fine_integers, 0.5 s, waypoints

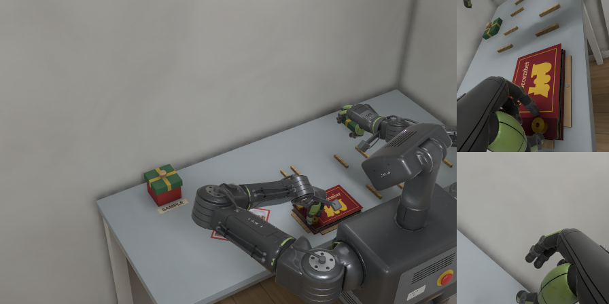R 571 -287 992, 56 -8 -82, 82 12 55, 40, tips 14 19 125, 24 75 125, 6 75 126, -10 40 66, -21 40 59. L 414 -63 845, 1 -1 -100, -51 86 -1, 12, tips 11 -29 123, 20 -67 124, 7 -45 69, -10 -41 62, -21 -41 56. Base. Camera -649 836 2250, 66 -38 -64, -50 -87 0
57070,-28659,99180,17464,19313,4605,4027,1447,1933,12493,2408,7459,12532,603,7463,12554,-989,4043,6573,-2114,3954,5917,41394,-6331,84531,-8271,30218,-139,1195,1084,-2887,12327,2010,-6701,12408,656,-4463,6921,-975,-4119,6182,-2120,-4111,5599,0,0,0

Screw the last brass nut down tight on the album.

57056,-28667,99187,17460,19310,4593,4012,1459,1909,12494,2403,7437,12596,675,7438,12546,-994,4046,6546,-2086,3956,5931,41342,-6327,84623,-8271,30218,-141,0,1432,-4490,12014,1749,-5101,12079,646,-4478,6866,-989,-4123,6001,-2175,-4112,5517,15,0,0
